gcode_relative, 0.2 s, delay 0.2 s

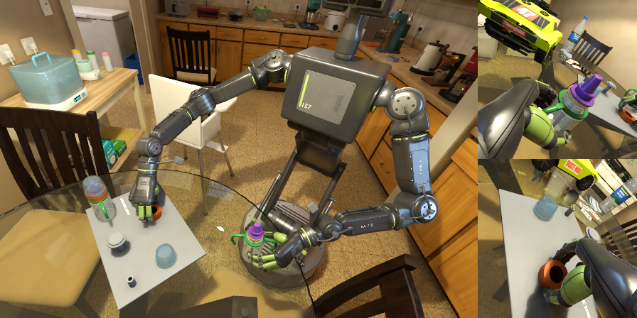R 608 -310 30, 0 1 -100, 84 54 0, 48, tips 16 14 125, 24 78 125, 6 77 125, -10 40 64, -21 39 58. L 504 45 59, 24 -88 -42, -97 -26 -1, 53, tips 16 -13 124, 22 -81 126, 4 -81 125, -12 -78 121, -28 -76 109. Base. Camera 855 182 693, -65 -42 -64, -60 80 8

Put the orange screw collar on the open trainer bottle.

T1 G91 G1 X-1.2 Y1.7 Z17.6 A0.0 B0.0 C0.0 S32.6
T1 M100 (ring) 0.1 -0.1 -1.5
T2 G91 G1 X0.0 Y0.0 Z0.0 A0.0 B0.0 C0.0 S38.2
